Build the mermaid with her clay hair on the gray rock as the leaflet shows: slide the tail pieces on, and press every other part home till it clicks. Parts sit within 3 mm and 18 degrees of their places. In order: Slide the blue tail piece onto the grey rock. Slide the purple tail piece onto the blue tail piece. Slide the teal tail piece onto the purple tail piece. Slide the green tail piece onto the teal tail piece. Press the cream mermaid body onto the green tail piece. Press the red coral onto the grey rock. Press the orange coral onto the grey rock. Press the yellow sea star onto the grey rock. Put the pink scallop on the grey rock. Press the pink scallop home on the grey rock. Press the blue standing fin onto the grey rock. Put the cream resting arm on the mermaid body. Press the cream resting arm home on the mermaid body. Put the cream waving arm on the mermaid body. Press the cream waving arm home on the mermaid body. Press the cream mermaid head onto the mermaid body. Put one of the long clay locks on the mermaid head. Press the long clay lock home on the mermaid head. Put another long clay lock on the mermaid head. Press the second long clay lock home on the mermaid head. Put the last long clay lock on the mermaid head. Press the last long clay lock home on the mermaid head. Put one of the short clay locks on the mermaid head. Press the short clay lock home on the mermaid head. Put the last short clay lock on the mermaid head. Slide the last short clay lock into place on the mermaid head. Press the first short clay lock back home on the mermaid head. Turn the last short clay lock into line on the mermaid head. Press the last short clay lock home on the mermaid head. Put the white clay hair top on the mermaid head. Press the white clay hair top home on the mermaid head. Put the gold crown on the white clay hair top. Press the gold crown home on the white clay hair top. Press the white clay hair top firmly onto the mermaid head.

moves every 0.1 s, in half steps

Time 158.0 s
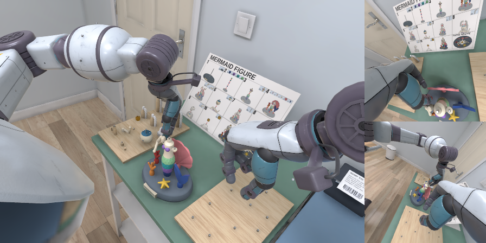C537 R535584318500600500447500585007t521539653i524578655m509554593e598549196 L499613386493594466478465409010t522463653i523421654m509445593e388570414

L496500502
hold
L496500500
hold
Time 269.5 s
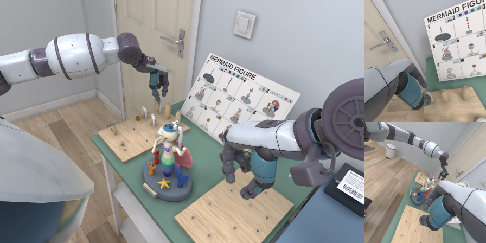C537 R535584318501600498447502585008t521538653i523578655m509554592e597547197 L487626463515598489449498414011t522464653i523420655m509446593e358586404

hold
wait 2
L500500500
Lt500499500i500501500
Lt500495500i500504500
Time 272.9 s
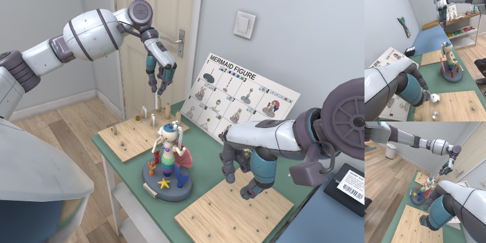C537 R535584318501600498447502585008t521538653i523578655m509554592e597546197 L487600429489598485415499553000t522455653i525430655m509444578e377585411

L509480455497568503500
L511482456497568503500
L511484454499568503500e579498516
L513484453500568504500e571482513
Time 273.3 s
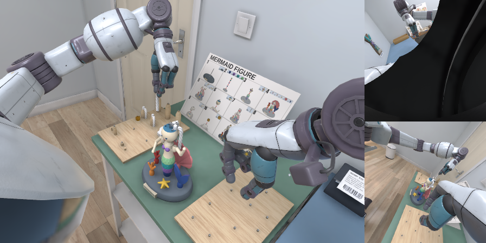C537 R535584318501600498447502585008t521538653i523578655m509554592e597546197 L489596420483598491450499586000t522455653i525430655m509444578e392586414

L513484453500566504500e561462511
L513488455499560503500e547446508
L510490458499556503500e532426504
L509492459501554502500e529412501
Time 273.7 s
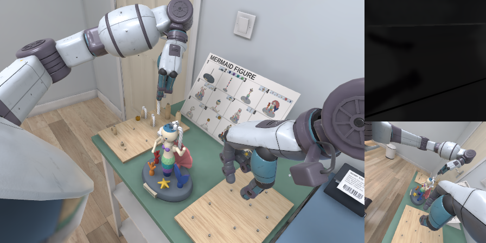C537 R535584318501600498447502585008t521538653i523578655m509554592e597546197 L491594411479598499490499600000t522455653i525430655m509444578e401576416

L510490458501552502500e527400497
L511492456501552502500e528398490
L513490453501556502500e535394485
L512492447501562502500e541388478
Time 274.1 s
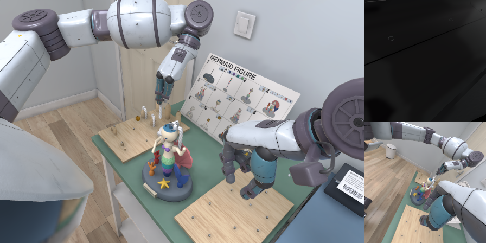C537 R535584318501600498447502585008t521538653i523578655m509554592e597546197 L493592402480598508530498595000t522455653i525430655m509444578e407555414

L514492442501566502500e545394474
L514492437500566500500e548402470
L514492435501564502500e548418470
L514490435501560502500e546430471
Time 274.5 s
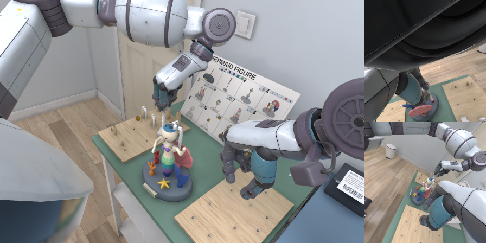C537 R535584318501600498447502585008t521538653i523578655m509554592e597546197 L496591390485597517570498571000t522455653i525430655m509444578e417534408

L513494440501550502500e538450477
L513494449500538500500e533464481
L509496466498526501500t503490497e523478488
L506496478498516501500
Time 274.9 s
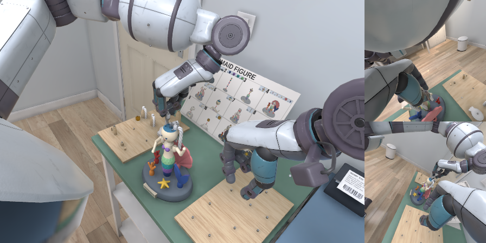C537 R535584318501600498447502585008t521538653i523578655m509554592e597546197 L498589380489597520586499551000t522455653i525430655m509444578e424526404

L502500490
L500500496500502500500
hold
hold
L502500499
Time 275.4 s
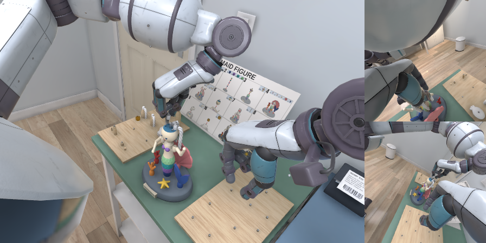C537 R535584318501600498447502585008t521538653i523578655m509554592e597546197 L498589379490597520587499549000t523455653i525430655m509444578e425526404

hold
hold
hold
L499500498500498500500
L500502496500496500500
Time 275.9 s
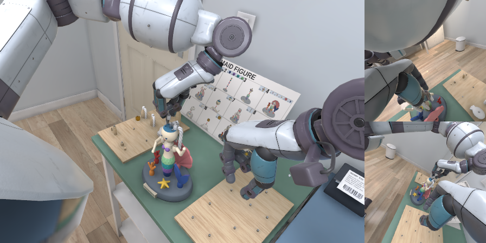C537 R535584318501600498447502585008t521538653i523578655m509554592e597546197 L498589379490597520587499550000t523455653i525430655m509444578e425526404

L503504492500492500500
L504504489500492500500
L503506492500494500500
L500506496
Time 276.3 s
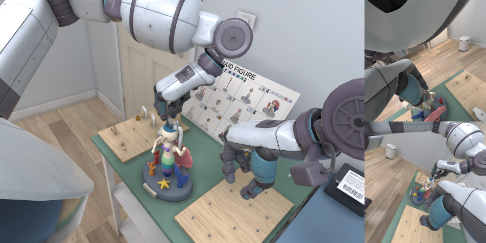C537 R535584318501600498447502585008t521538653i523578655m509554592e597546197 L499590377489597520584499554000t523455653i525430655m509444578e426526404

L500508500499498498500
L500508500
L500510500
L500510500
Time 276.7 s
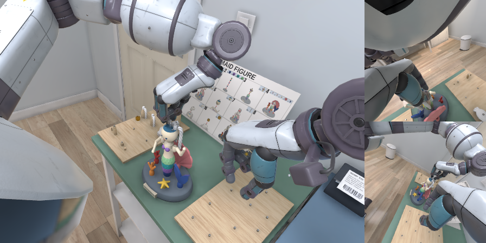C537 R535584318501600498447502585008t521538653i523578655m509554592e597546197 L499592377489598519584498555000t523455653i525430655m509444578e425527404

hold
L500504500
Le501494497
hold
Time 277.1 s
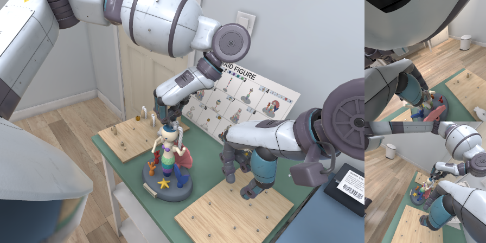C537 R535584318501600498447502585008t521538653i523578655m509554592e597546197 L499593377489598519584498555000t523455653i525430655m509444578e425527404

L500500500
Lt500494498i500505498
L500498500t500499500i500501500
Lt500501500i500499500
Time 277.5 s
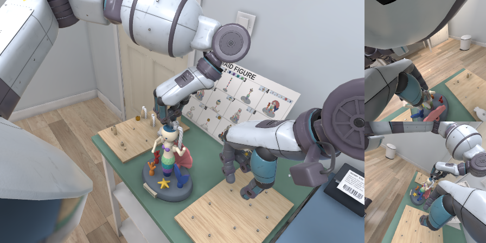C537 R535584318501600498447502585008t521538653i523578655m509554592e597546197 L499593377489598519584498555000t523456653i524429655m509444578e425526404

L500498500
L500498500t500501500i500499500
L500496500t500501500
L501494502t501505500i500496500
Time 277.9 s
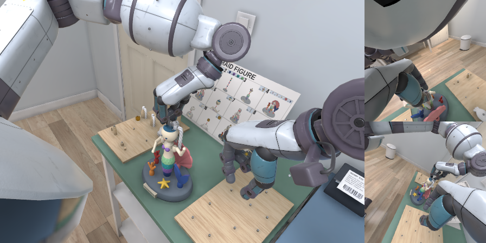C537 R535584318501600498447502585008t521538653i523578655m509554592e597546197 L499592377489598519584498555001t522457653i525428655m509444578e425526404

L503486501t500508500i499490499m500501506
L503482501497494503500t499511500i498488499m500501505
L505482502491482508500t499508500i498491500m500501510
L507488506481470512500t499504500m500502506e507506501
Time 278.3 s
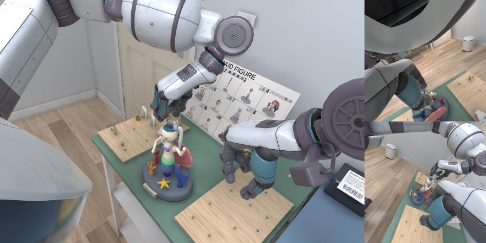C537 R535584318501600498447502585008t521538653i523578655m509554592e597546197 L499589377486598516581502559016t522467653i523417654m509446584e426526404

L508490509475460513500m500502505
L509492511471452513500m500500503e492550523
L506496515468450512500m500500503
L503502518465450509500m500499502e471568530
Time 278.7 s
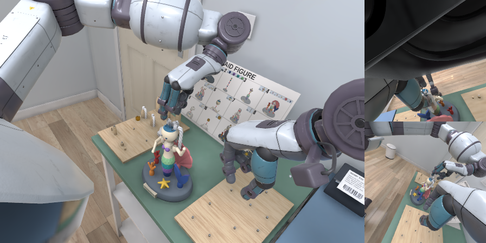C537 R535584318501600498447502585008t521538653i523578655m509554592e597546197 L501587378476597491557522579017t521468653i523415655m509447590e425534407

L502504519464450507500m500499502e456576530
L499510518467452503500e449580528
L497512514472460501500e446588526
L496510511475466498500e450610526
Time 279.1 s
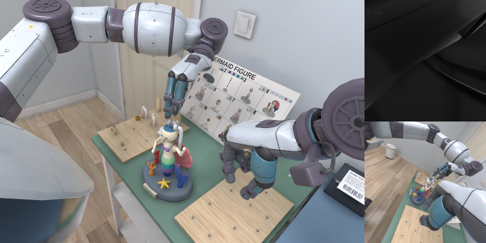C537 R535584318501600498447502585008t521538653i523578655m509554592e597546197 L501588380480590462529542586018t521468653i523415655m509446592e416549413

L495512509477470497500e450620520
L493512509479470496500e449610513
L494510507483476496500e457582506
L495508504488486498500e475550502
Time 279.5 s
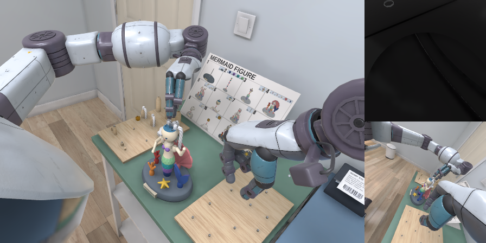C537 R535584318501600498447502585008t521538653i523578655m509554592e597546197 L501590381491584447512554583018t521468653i523415655m509446592e406570416

L500504500493494499500e489522500
hold
L500502500500498500500
hold
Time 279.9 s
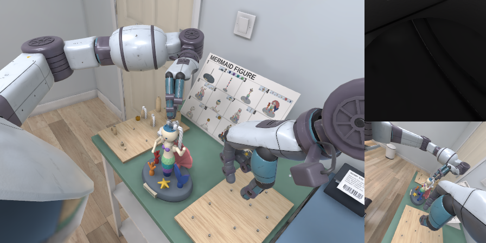C537 R535584318501600498447502585008t521538653i523578655m509554592e597546197 L501591381493583444510556582018t521468653i523415655m509446592e405573416

hold
hold
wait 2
L501504497
L500508496
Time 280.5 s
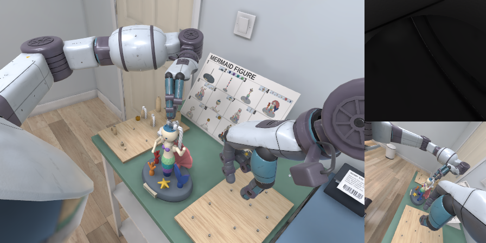C537 R535584318501600498447502585008t521538653i523578655m509554592e597546197 L501591381493583444510556582018t521468653i523415655m509446592e404573416

L500510496
L499510498
L500510500
L500510500
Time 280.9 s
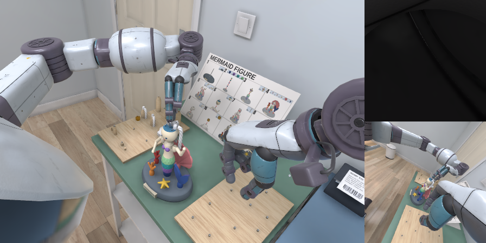C537 R535584318501600498447502585008t521538653i523578655m509554592e597546197 L501593381493583444510556582018t521468653i523415655m509446592e404574416

L501510497m500500501
L501512497
L501516497
L501520497i500503499
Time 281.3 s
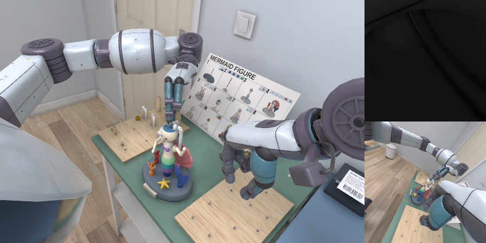C537 R535584318501600498447502585008t521538653i523578655m509554592e597546197 L501594380493582444510557582019t521468653i522413655m509446593e404575416

L501522497i500504499
L501524497i501505499
L503528497i501507500
L502500499503500501500i501509500
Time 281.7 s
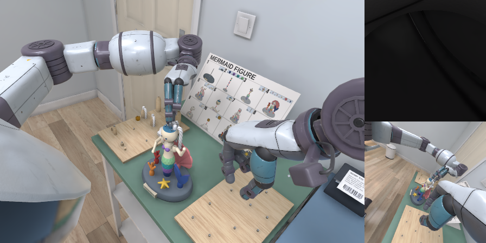C537 R535584318501600498447502585008t521538653i523578655m509554592e597546197 L501595381494582443510558581020t521468653i522410654m509446593e404576416

L503498497
Li501509499
hold
hold
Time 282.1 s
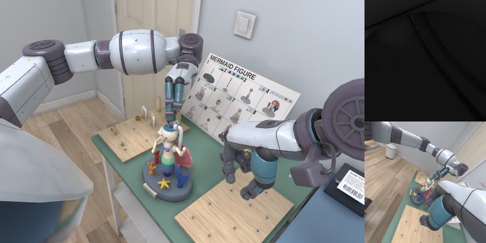C537 R535584318501600498447502585008t521538653i523578655m509554592e597546197 L501594380493582443510557581017t521468653i523416655m509446593e405576416

hold
L501500497t500498500i500501500
L499494498t500497500i500503500
L499492503504498498500t500495499i500505499m500500498
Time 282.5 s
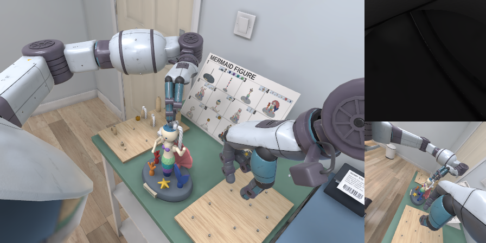C537 R535584318501600498447502585008t521538653i523578655m509554592e597546197 L501593380493582444510557582015t522467653i523418655m509446593e404576416

L494492511504494498500t500495499i501505499m500500497
L484490529506482499500t500495499i501505499m500500497e459486496
L474490546509468501500t500496499i500504499m500500497e433486492
L465494561512454502500t499503501i499497501m500500502e404492485
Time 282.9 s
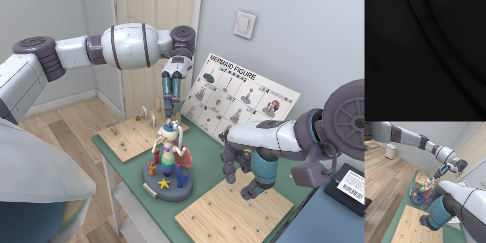C537 R535584318501600498447502585008t521538653i523578655m509554592e597546197 L499591386500585447499553585007t522461652i524423653m509446590e397573415

L463502566513444501500t500498500i500501500e390492478
L467512564514440503500t501488497i502511497m500500499
L473518559515438504500t500501501i500498501m499500501
L477526553514436507500
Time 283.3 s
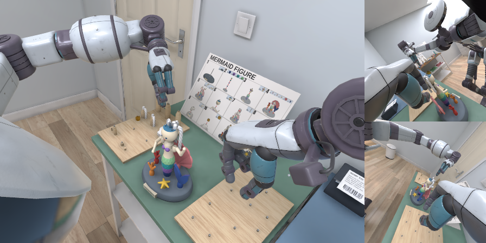C537 R535584318501600498447502585008t521538653i523578655m509554592e597546197 L493594399517590459463544582000t522456651i525429652m509446590e375573410

L481528547514436507500
L481532543514436507500
L485534541512436508500
L486536539511436510500
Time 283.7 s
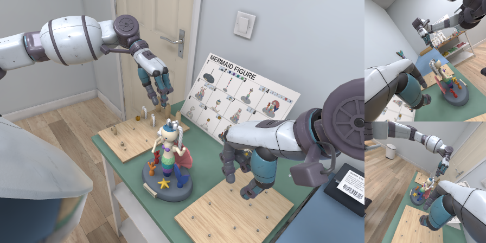C537 R535584318501600498447502585008t521538653i523578655m509554592e597546197 L490600410525594478427533560010t521464654i524420655m508446592e357574403

L489540535510438513500
L491542534508438514500
L493544534506436513500
L493546534506436513500
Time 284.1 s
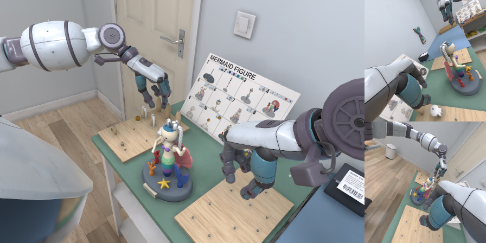C537 R535584318501600498447502585008t521538653i523578655m509554592e597546197 L487609418521598493405522523010t521464654i524420655m508446592e346575397

L493548534504436514500
L494550535502436514500
L494554537500438515500
L493560540498440516500
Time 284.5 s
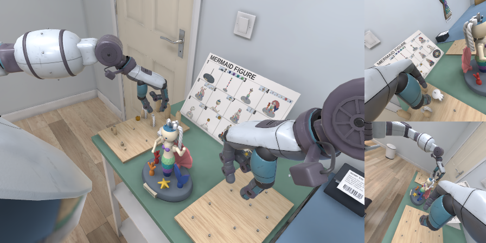C537 R535584318501600498447502585008t521538653i523578655m509554592e597546197 L485619426511599501403511479010t521464654i524420655m508446592e344576395

L493562540497444514500
Re500502500 L494556537498452512500e516496513
L494546531499464509500
L495530524500476504500
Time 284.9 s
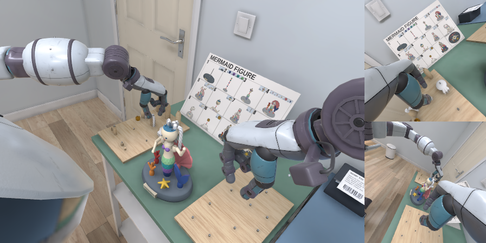C537 R535584318501600498447502585008t521538653i523578655m509554592e597546197 L483630434502600501415503448010t521464654i524420655m508446592e347576397

L497522512500486504500
L498512505
L501504502
hold
